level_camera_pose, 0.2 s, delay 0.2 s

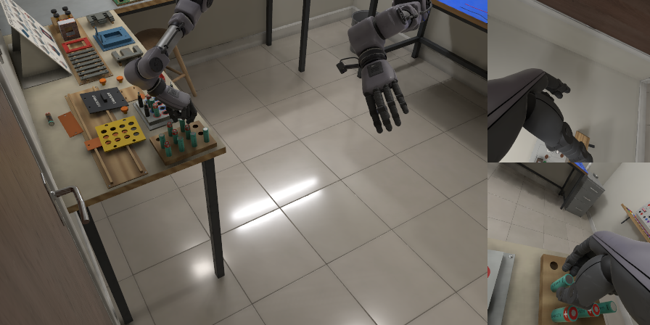R -228 911 1183, 0 100 0, 100 0 1, 27, tips 15 26 124, 22 68 125, 5 68 125, -11 40 66, -27 38 59. L 318 652 826, 39 78 -49, 33 39 86, 96, tips 15 12 123, 26 -105 124, 5 -106 125, -16 -106 122, -40 -102 103. Base. Camera 1778, -1 69 73, 100 2 0
R443728546500600500600500501027t500500500i500500500m500500500r500500500l500500500 L580663457539578451533539586096t500500500i500500500m500500500r500500500l500500500 B500500500

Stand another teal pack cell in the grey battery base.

R443729546500600500600500501020t500505500i500495500m500495500l500501500
